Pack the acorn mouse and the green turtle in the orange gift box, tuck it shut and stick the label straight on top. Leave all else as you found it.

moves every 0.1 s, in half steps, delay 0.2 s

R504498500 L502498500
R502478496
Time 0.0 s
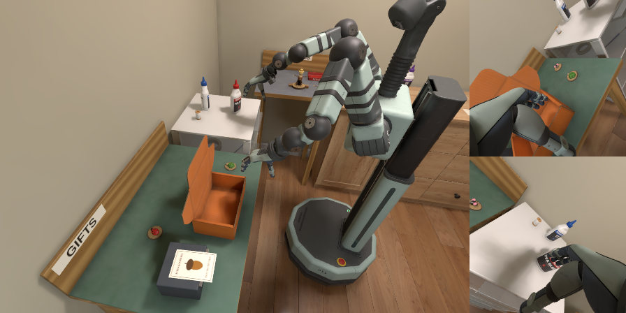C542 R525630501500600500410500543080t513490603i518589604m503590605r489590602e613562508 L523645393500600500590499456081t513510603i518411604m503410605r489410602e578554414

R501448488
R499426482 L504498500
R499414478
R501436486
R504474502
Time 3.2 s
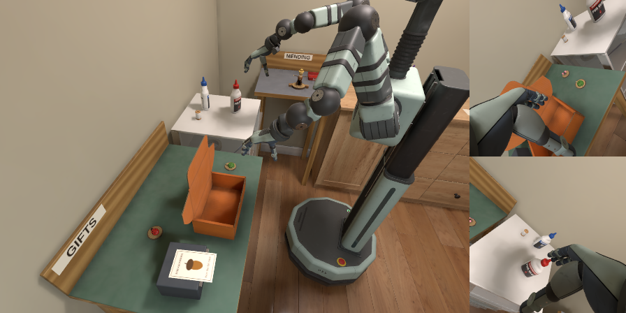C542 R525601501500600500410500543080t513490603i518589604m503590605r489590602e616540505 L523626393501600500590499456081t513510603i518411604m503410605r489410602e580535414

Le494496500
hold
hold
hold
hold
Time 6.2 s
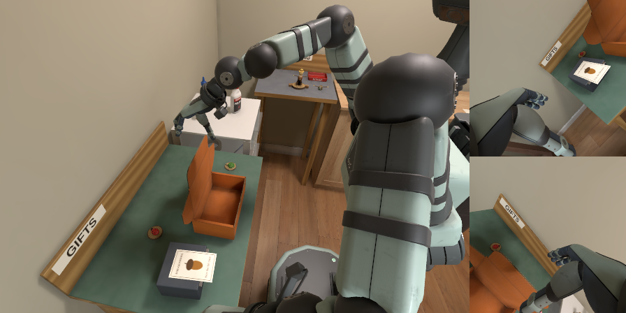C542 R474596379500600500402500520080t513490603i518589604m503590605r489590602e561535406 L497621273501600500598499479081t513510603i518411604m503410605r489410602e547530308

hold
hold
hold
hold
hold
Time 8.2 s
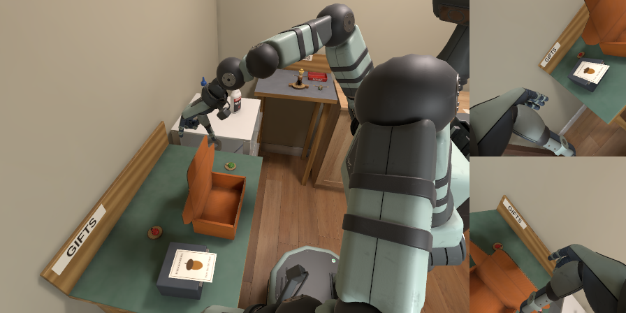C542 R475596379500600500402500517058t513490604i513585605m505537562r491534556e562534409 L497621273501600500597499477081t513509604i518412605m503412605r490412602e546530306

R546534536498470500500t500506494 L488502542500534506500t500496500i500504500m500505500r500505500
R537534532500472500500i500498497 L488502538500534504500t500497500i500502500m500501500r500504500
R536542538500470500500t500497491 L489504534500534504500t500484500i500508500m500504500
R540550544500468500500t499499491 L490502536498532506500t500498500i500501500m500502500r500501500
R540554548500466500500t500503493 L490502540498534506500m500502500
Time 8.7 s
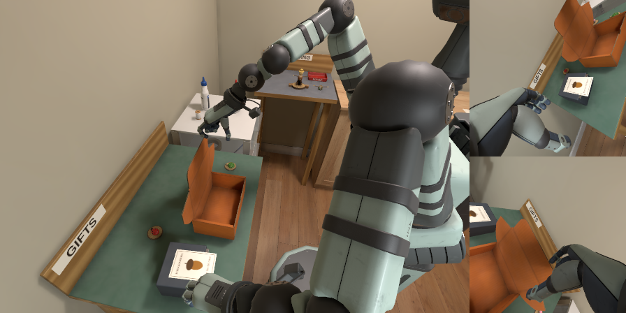C542 R488607390500600500401500486034t513506604i513570592m505537563r491533556e569533429 L493622285495600499583504444062t513498604i518424605m503423605r490424602e544531304

R536558552500464500500t500504494 L490500544498536506500t500505500i500498500m500501500
R530562553498464500500t500501500i500499499 L488502540500534504500
R524564551498464500500t500508500i501492498m500500498r500500498 L488502536500532504500
R520568551500464498500t500501499i500501500m501500500r500500499 L489504534500532504500e488510491
R514568551502464500500t500500497i500502500m501500500 L488502536500532506500e491506488
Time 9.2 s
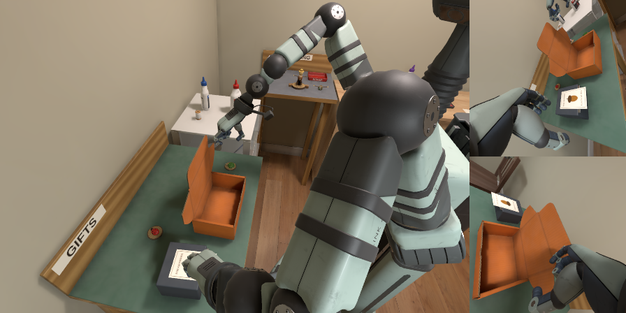C542 R497622403499600500410499456032t513508593i513569592m505537563r491533556e572541448 L489622295490600500561506421057t513495605i518426605m504425605r490425602e541534303

R510570552500464500500t500498498i499504501m500500501r500500501 L488500538500534506500e488510491
R506574554500464500500 L490502540498536506500e482514495
R502576556500464500500 L490504538498534506500e484512491
R498576554500462502500 L488502536500534504500e487510485
R494576552500464500500 L489502534500532504500e482516491
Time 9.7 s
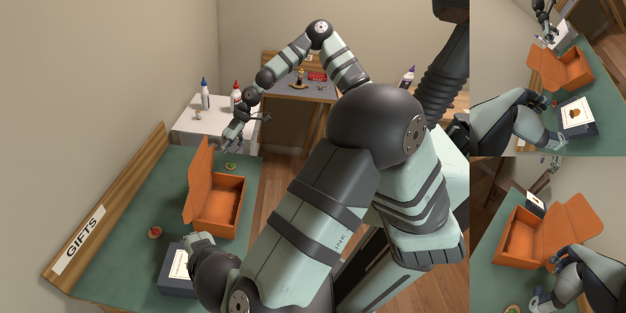C542 R500642417500600500430500429030t513510591i513569592m505537562r491533555e570554460 L485623305486599503533507406057t513495605i518426605m504426605r490425602e538536301

R490574550500466500500 L489502534498532506500e480518501
R488568546500468502500 L488504538498534506500e480520497
R488554538500472502500 L488504540500536504500e481520487
R495530520 L490502538500534504500e478522491
R500506504502496500500 L491502534500532506500
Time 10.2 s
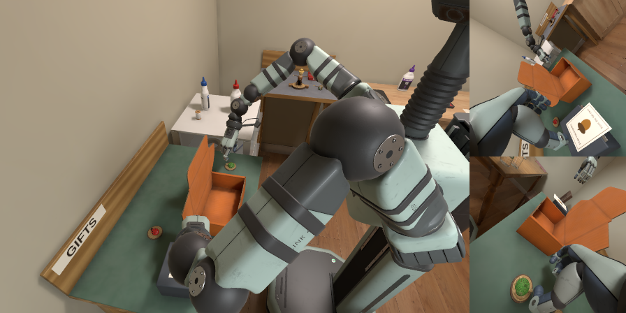C542 R498660430500600499454499411030t513510591i513569592m505537563r491534556e561569462 L481624314484598506505507400057t513495605i518426605m504426605r490425602e534539300

L491502532500532506500
L491502534500532506500e476528495
L488502538498534504500e474530491
L486502539498536504500e472534495
L486504537500534506500e472536495
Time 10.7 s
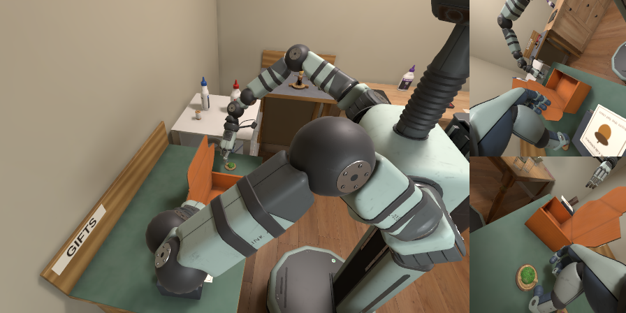C542 R496666434500600500464500407030t513510591i513569592m505537563r491534556e558572461 L477625324482598511473506404057t513495605i518426605m504426605r490425602e529545299

L489504534500532506500e474538495
L491502534500532506500
L490502536498532504500
L488504538498534504500e468556497
L488504540500536506500
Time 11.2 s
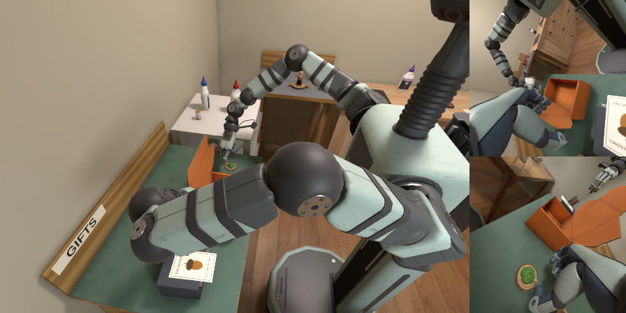C542 R496666434500600500463500407030t513510591i513569592m505537563r491534556e558572461 L473626334482597515444502417057t513495605i518426605m504426605r490425602e522554298

L488502540500538506500
L491502532498532504500
L495500516500516502500
hold
hold
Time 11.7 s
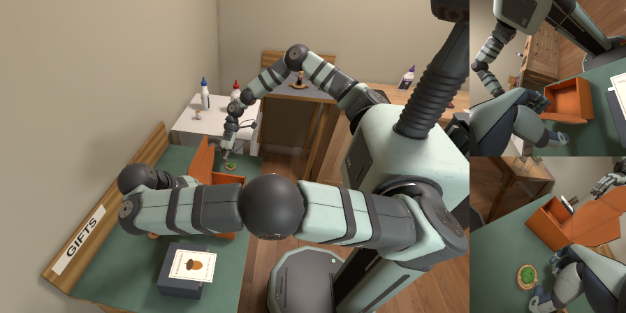C542 R496666434500600500463500407030t513510591i513569592m505537563r491534556e558572461 L469627346484597520419498442057t513495605i518426605m504426605r490425602e514569299

hold
L506500500
hold
R500500496
hold
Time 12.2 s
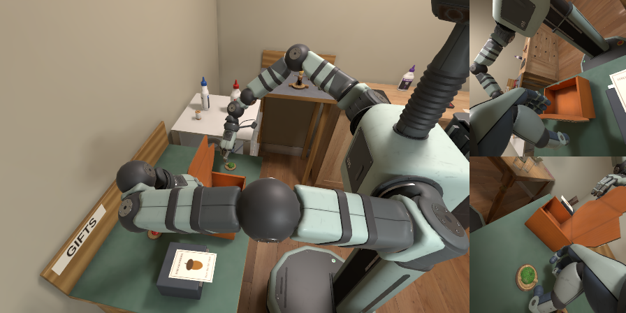C542 R496666434500600500463500407030t513510591i513569592m505537563r491534556e558572461 L469627346484596521418498443057t513495605i518426605m504426605r490425602e514570299

R502498496
hold
hold
R502532498
R502564496t500503500i500497500
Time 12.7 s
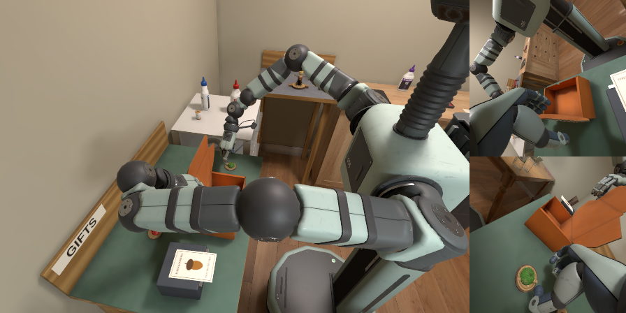C542 R496666434500600500463500407030t513510591i513569592m505537563r491534556e558572461 L469627346484596521418498443057t513495605i518426605m504426605r490425602e514570299

R502566496t501504500i501496500
R502546498i501495500
R502522498i500499500
Rt499504499i500497499m500500498r500500499
Rm500500497r500500497
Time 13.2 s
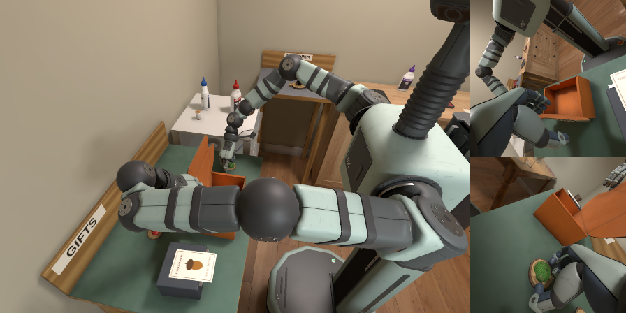C542 R496678433500600500463500407026t514512591i514565591m505537563r491534556e554580460 L469627347484596521418498443057t513495605i518426605m504426605r490425602e514570299

hold
Rt500502500i500498500m500500497
Rr500500498
Rt501502501m500500497r500500498
hold
Rt501502501i500498501m500500498r500501498
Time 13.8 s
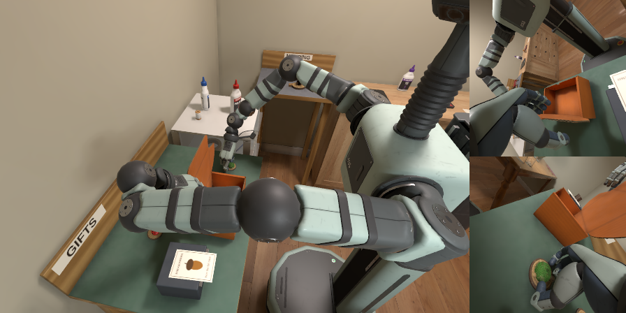C542 R496678433500600500464500407021t513516589i514562590m505537559r491534553e554581460 L469627346484596521418498443057t513495605i518426605m504426605r490425602e514571299

hold
hold
Rt501503500i500498500
hold
hold
hold
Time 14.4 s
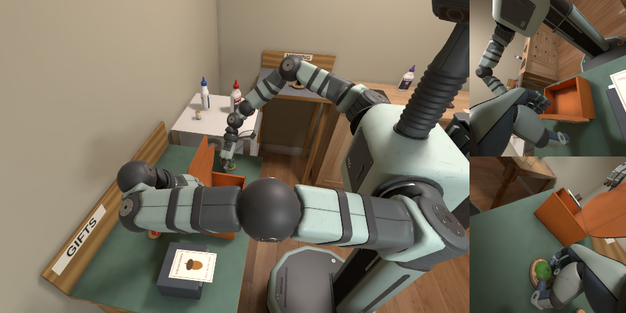C542 R496678433500600500463500407017t513518589i514559590m505537556r491535550e554581460 L469627346484596521418498443057t513495605i518426605m504426605r490425602e514570299

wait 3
R504498498t501502501i500500501
R504486496m500500501r500500501
R504462492498502500500
R507436482500504500500i500499501m500500502r500500501e522460507 L504498498
R512424458500510500500r500500501e526446503
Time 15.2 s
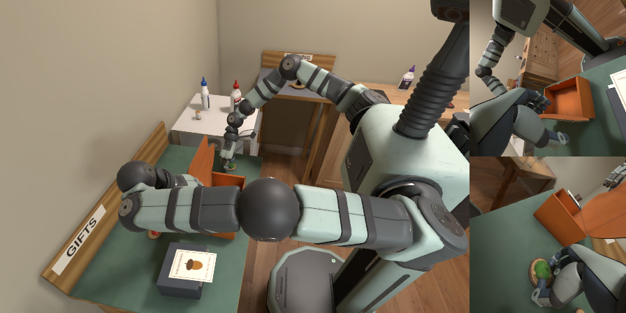C542 R496677433500600500463500407015t514520590i514559590m505537556r491535550e554580460 L468627347484596521418498443057t513495605i518426605m504426605r490425602e514571299

R515420431500516500500t500502500i500498501m500500506r500499505e522442495
R510428414500520500500t500504500i500495500m500500505
R502438410500518500500
R499460434500512500500t501503500i501495500
R499484472500506500500t500502500i500495500
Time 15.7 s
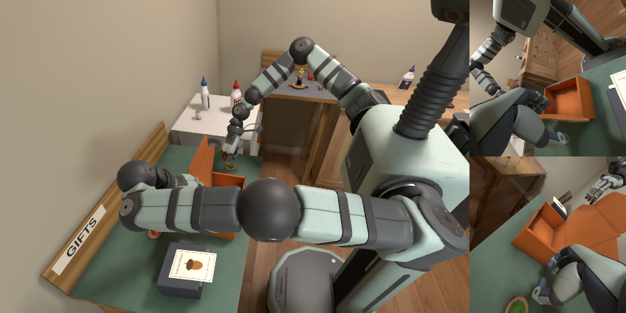C542 R498659420500600500453500412011t514522590i514556592m505537562r491534554e560566460 L469627346484596521418498443057t513495605i518426605m504426605r490425602e514571299

Rt500502500i500495500
Rt500502500i501495500
R504498500t500503500i501495500
Rt500503500i501495500
Rt500503500i500495500
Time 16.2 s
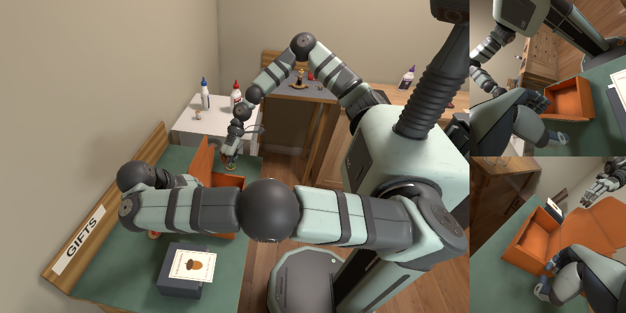C542 R498654411500600500448500415004t514526590i515549592m505537562r491534555e560562457 L468627346484596521418498443057t513495605i518426605m504426605r490425602e514571299

Rt500504500
R502504508500498500500t500499500i499507500
R505512530500494500500t500494500i499512500
R508518544500492500500t499490500i498514500
R506518540500492500500t499489501i498512500
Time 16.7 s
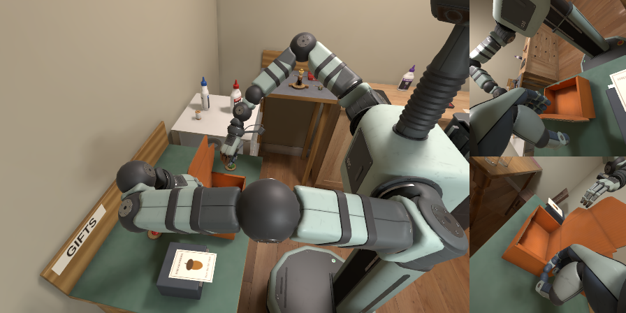C542 R498654412500600500448500414000t515530590i516545592m505537562r491534555e560562458 L468627346484596521418498443057t513495605i518426605m504426605r490425602e514571299

R502520538500490500500t499489501i499511499
R498526546500488500500t498489500i499511499
R494532554500486500500t498492500
R492534556502488500500t499495499
R492526546502490500500
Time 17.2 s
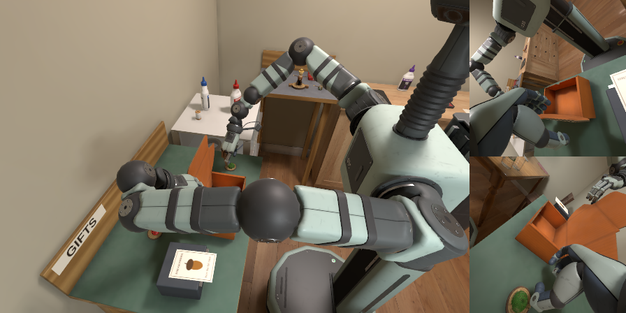C542 R498660424500600500456500410023t513514591i514565591m505537562r491534555e560567460 L469627346484596521418498443057t513495605i518426605m504426605r490425602e514571299

R497512524t501499500
R500502504500498502500
hold
hold
hold
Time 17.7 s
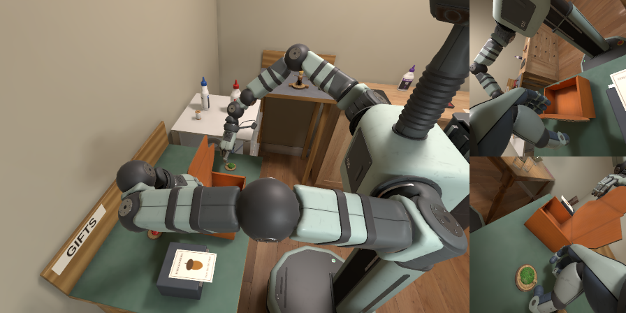C542 R496666433500600500463500407030t513510591i513569591m505537562r491534555e558572461 L468627347484596521418498443057t513495605i518426605m504426605r490425602e514571299

R504534500i500499501
R508564500t500504500i500496501
R506564500i500495500
R502544500
R502522498i500499500
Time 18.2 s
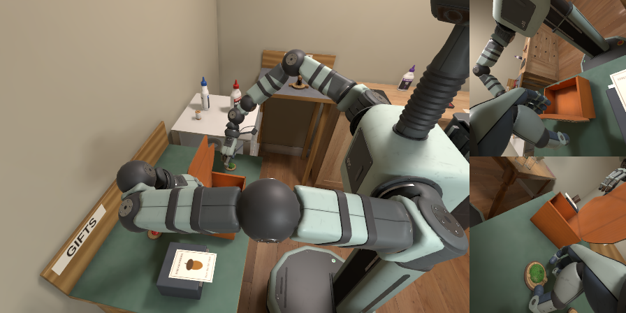C542 R497673433500600500463500407029t513510591i513567592m505537562r491534555e556576461 L469627346484596521418498443057t513495605i518426605m504426605r490425602e514571299

Rt500503499i500497499m500500498r500500499
Ri500498500m500500497r500500497
Rt501504499
Ri500499501m500500497
Rr500500498
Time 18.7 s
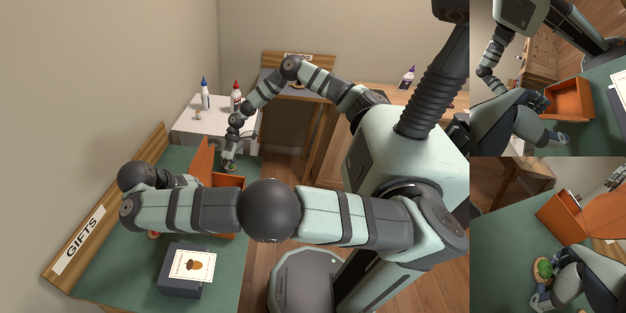C542 R497678433499600500463500407023t513514590i514562589m505537561r491534554e554581460 L469627346483596521418498443057t513495605i518426605m504426605r490425602e514571299

Rt500503500m500500497
Rr500501498
hold
R504504500
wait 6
R504502500t500501500
R504500500t499500500i500499500
R504496500t500499500i500501500
R504492500
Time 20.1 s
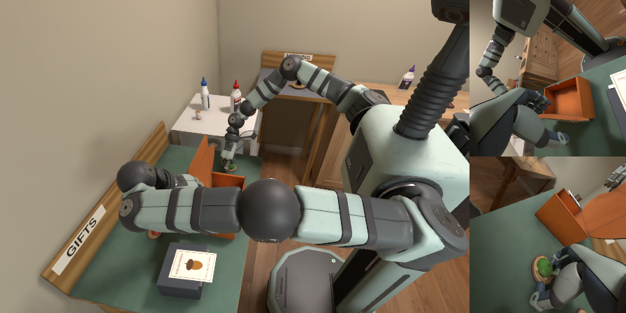C542 R497678433499600500463500407021t513515591i514562590m505537556r491535550e554580460 L469627346484596521418498443057t513495605i518426605m504426605r490425602e514571299

R502484496t500498500i500502500
R500478492m500500502r500500501
R500484494t500499500i499501501m500500504r500499503
Rm500500504r500499504
Ri500501501m500500503
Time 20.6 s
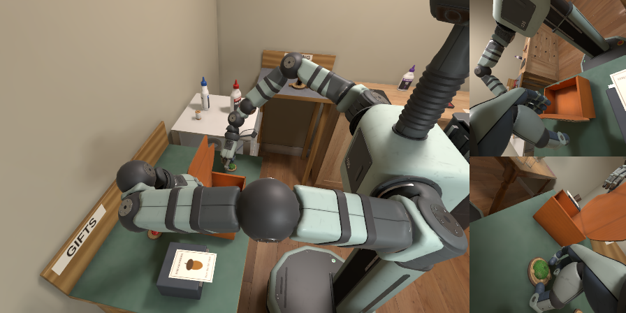C542 R497676432500600500463500407024t513513591i514564590m505537557r491535550e555578460 L468627347484596521418498443057t513495605i518426605m504426605r490425602e514571299

Ri500501501m500500502r500500502
R504498498t500502500i500499501m500500502r500500502
R508498494t501504500
R512500493t500503499i500497499r500501500
R510502494t500500499i500499500r500501500
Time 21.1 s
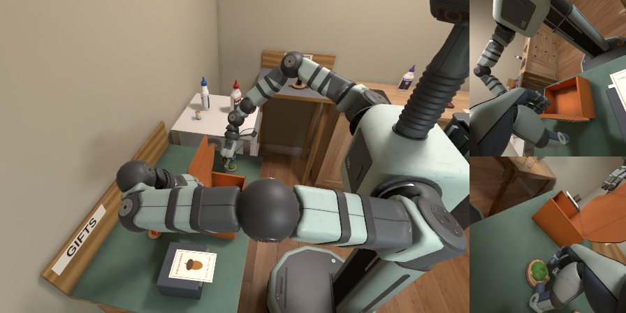C542 R497675432500600500463500407024t513514591i513564592m505537562r491534555e555578460 L468627347484596521418498443057t513495605i518426605m504426605r490425602e514571299

R506502496t500502500i500498500
R502506498t500501500i500498500
R502510498t500499500i500499500r500499500
R502512498t501500500
R502512500t500502500i500497500m500500499
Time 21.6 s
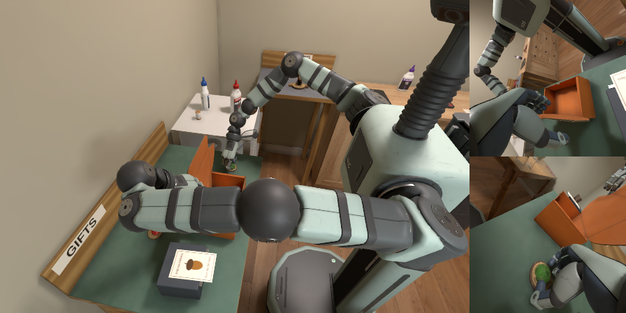C542 R498677431500600500463500407019t513517590i514561591m505537562r491534555e555578460 L468627346484596521418498443057t513495605i518426605m504426605r490425602e514571299

R502508500t500501500i500499500m500499500
Rt500501500i500499500m500499500
Ri500501501m500500501
Ri500502501
hold
Rt500500501i499502502
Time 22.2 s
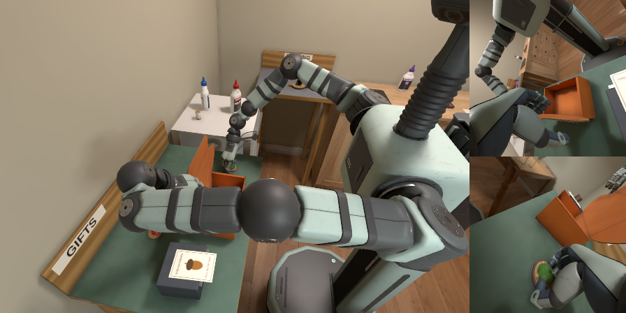C542 R498678431499600500463500407017t514518590i514560591m505536563r491533555e555579460 L469627346484596521418498443057t513495605i518426605m504426605r490425602e514571299

hold
Rt500500501
Ri500500501
Ri500496501
hold
Ri500498501
Rt500503499i500499499m500500499
Rt500504499i500498499m500500497r500500498
Rt500505499
Rm500500497r500500497
Rm500500497
hold
Rm500500497r500501498
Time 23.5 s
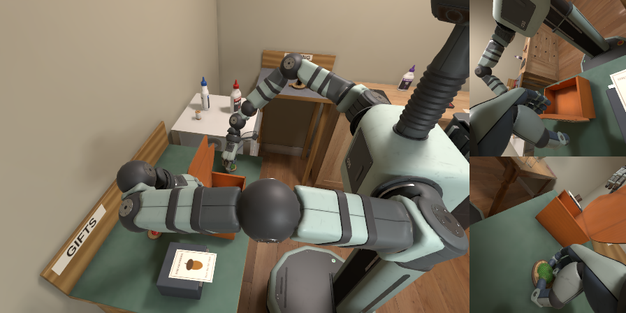C542 R498678431499600500463500407015t514519590i514559591m505537560r491534553e555579460 L469627346484596521418498443057t513495605i518426605m504426605r490425602e514571299

hold
hold
R504496500t500502500r500501499
R504486498i500498500m500500501
R502460494500502498500e512480505
R503436484500504500500m500500502r500499501
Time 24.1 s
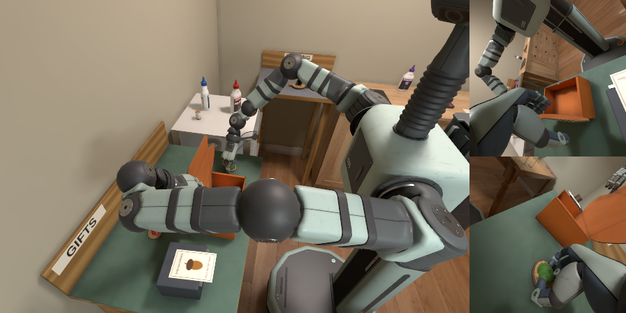C542 R498678431499600500463500407015t514520590i514559591m505537556r491535550e555579460 L469627346484596521418498443057t513495605i518426605m504426605r490425602e514571299

R506422460500510500500t500501499i500499500r500499502
R505418436500516500500
R499428422500518500500m500500501
R495442422500518500500r500500501
R493460430500516500500t500501500m500500501
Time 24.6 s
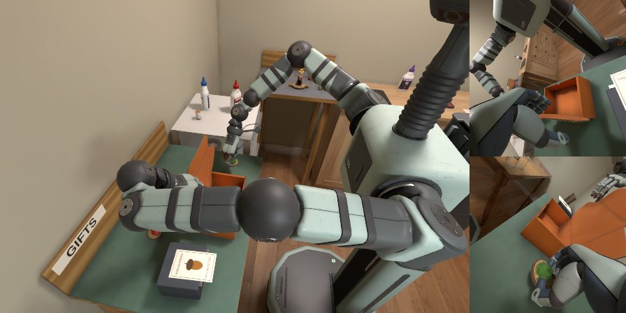C542 R499662424500600500456500410015t514520590i514558591m505537558r491534552e560568461 L469627347484596521418498443057t513495605i518426605m504426605r490425602e514571299

R493476438500512500500
R489490423500514500500m500500501
R486500403500518500500
R483514391500518500500
R481524393500518500500e441522437
